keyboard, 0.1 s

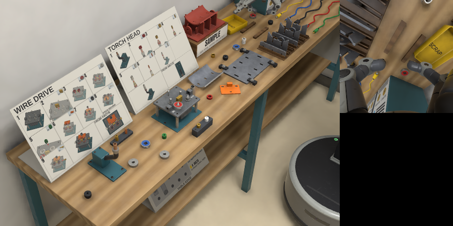R 452 1257 2100, 3 100 8, -98 1 21, 44, tips 0 -35 158, 30 125 157, 0 33 160, -30 122 159. Base. Camera 2221, 0 68 74, 100 0 0

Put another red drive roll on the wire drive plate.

> a2 f8 w25 e2
